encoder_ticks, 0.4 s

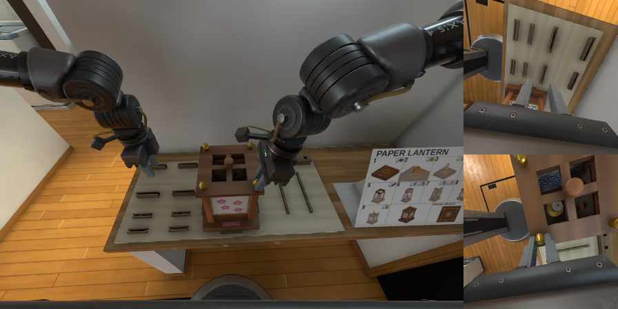R joints 120 21 -105 133 -55 14 113, 374 -76 279, -1 24 -97, 100 5 0, 17. L joints 118 35 -119 121 -68 13 86, 459 244 230, 1 0 -100, 100 5 1, 32. Torso joints 699. Base. Head 0 48. Camera 129 -8 658, 67 0 -74, 0 -100 -1
3416,2285,857,3557,1426,2202,3332,17,3392,2450,695,3429,1275,2196,3025,32,699,0,0,2048,2048,2593

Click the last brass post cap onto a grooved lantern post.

3404,2284,851,3555,1423,2190,3326,0,3391,2449,695,3425,1276,2197,3022,32,698,0,0,2048,2048,2593
